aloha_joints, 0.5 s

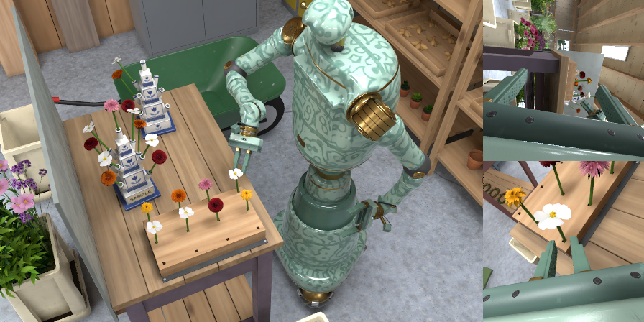R joints 48 31 -75 125 40 -72 67, 403 23 987, 51 58 -64, 70 -71 -8, 22. L joints -38 10 -23 56 -8 113 -147, 80 264 783, 97 15 17, -15 -13 98, 110. Torso joints 397. Base. Camera 812 1092 2330, -24 -62 -75, -92 39 -3
[-0.663, 0.179, -0.400, 0.979, -0.131, 1.980, -2.571, 1.00, 0.840, 0.544, -1.314, 2.187, 0.704, -1.265, 1.172, 0.20, 0.397, 0.000, 0.000, 0.000]

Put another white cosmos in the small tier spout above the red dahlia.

[-0.663, 0.179, -0.400, 0.979, -0.132, 1.980, -2.571, 1.00, 0.819, 0.436, -1.344, 1.989, 0.611, -1.141, 1.098, 0.20, 0.397, 0.000, 0.000, 0.000]
